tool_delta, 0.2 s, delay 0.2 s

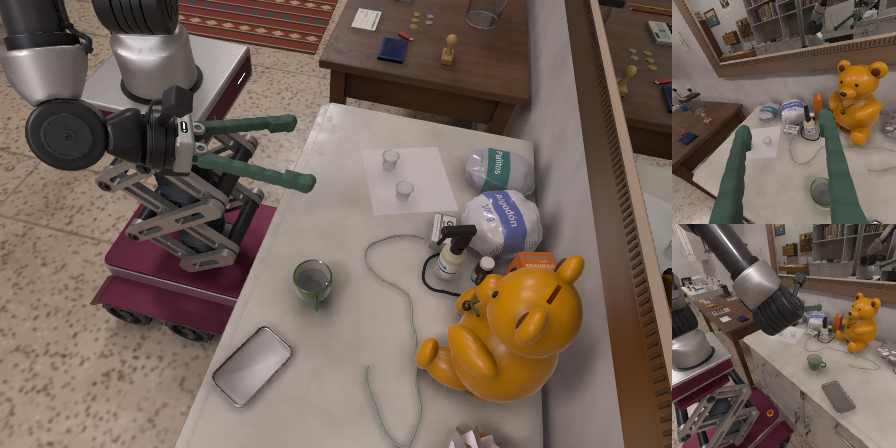R -36 413 424, 91 33 27, 27 5 -96, 96. Camera 741, 3 80 59, 100 -4 0

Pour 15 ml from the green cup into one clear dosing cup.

R473521556481501520500
